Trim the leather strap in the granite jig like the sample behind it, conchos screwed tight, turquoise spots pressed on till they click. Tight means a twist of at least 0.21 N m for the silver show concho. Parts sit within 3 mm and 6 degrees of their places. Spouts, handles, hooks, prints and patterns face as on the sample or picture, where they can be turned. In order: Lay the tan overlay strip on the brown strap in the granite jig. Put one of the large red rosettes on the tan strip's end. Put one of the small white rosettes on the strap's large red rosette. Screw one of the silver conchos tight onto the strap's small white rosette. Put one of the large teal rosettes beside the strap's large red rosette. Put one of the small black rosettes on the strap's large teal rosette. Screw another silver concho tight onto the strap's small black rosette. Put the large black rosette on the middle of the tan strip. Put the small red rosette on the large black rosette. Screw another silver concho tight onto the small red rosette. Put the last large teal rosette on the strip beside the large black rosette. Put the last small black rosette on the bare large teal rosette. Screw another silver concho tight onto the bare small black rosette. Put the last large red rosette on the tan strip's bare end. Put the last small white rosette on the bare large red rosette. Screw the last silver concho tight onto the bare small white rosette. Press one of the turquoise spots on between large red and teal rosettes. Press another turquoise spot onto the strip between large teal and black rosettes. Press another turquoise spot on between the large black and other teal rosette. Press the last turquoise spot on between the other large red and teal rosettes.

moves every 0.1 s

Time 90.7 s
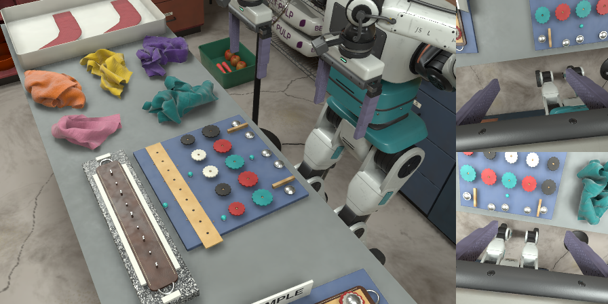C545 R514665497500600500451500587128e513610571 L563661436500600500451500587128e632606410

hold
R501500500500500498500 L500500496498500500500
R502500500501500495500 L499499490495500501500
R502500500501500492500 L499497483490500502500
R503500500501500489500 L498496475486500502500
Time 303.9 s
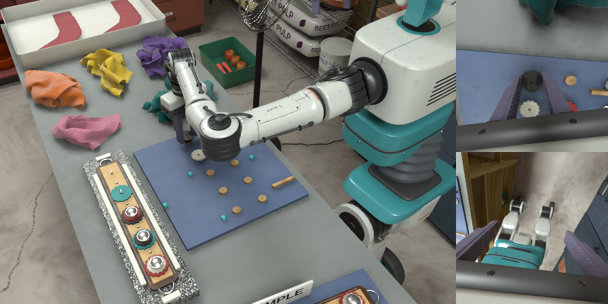C545 R583665571506595469584512553128e652618583 L470723487500600501574500567040e497657416

L494468492
L487467481
L479471471
L474481463
L471491459
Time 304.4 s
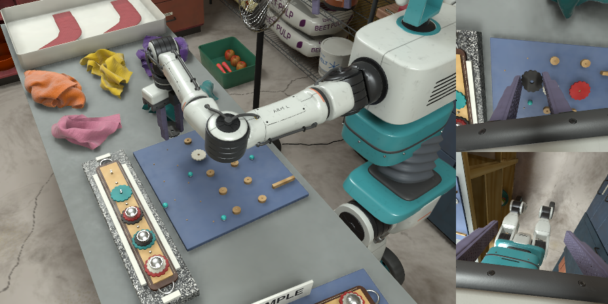C545 R583665571506595469584512553128e652618583 L460709473500600501574500567040e500652410

L470497458
L470500458499500500500
L470501458
L470501457
L470502457
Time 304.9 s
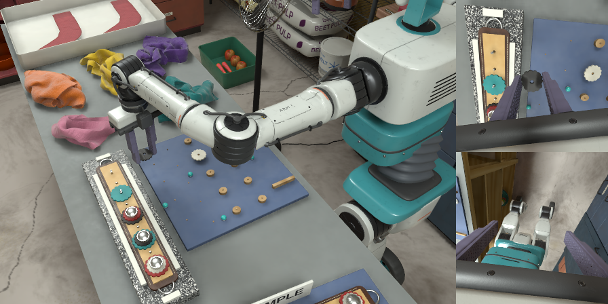C545 R583665571506595469584512553128e652618583 L444708450500600501574499567040e503647404

L470504458
L472507462
L476510468
L484512478
L490512487
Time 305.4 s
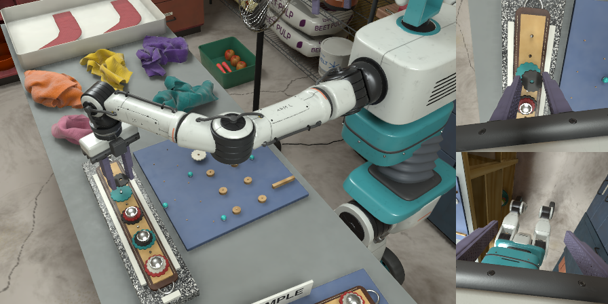C545 R583665571506595469584512553128e652618583 L432713433500600501574499567040e502648406

L495510494
L498508498
L500504500
hold
hold
hold
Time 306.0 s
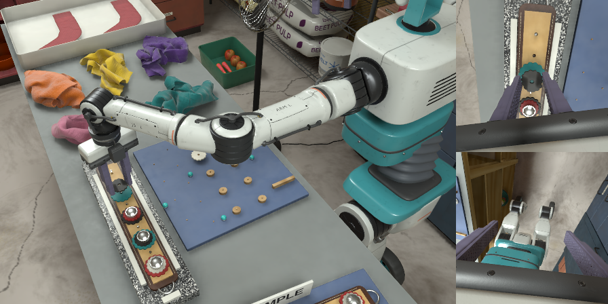C545 R583665571506595469584512553128e652618583 L431716432500600500574500567040e502649406

L500504501500499500500
L500508501
L500510500500499500500
L500510500
L500508500
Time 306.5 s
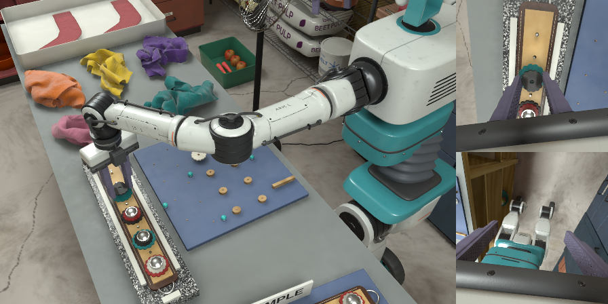C545 R583665571506595469584512553128e652618583 L431720432500600500573500568040e502649406

L500505500
L500502500
L500501500500500500512
hold
L500500500
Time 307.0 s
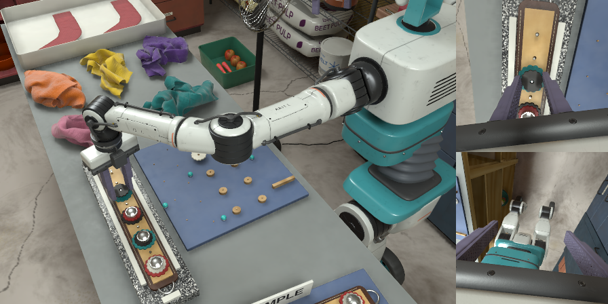C545 R583665571506595469584512553128e652618583 L431721432500600500573500568047e502649407

hold
hold
hold
L500494500500499500500
L502486501500498500500
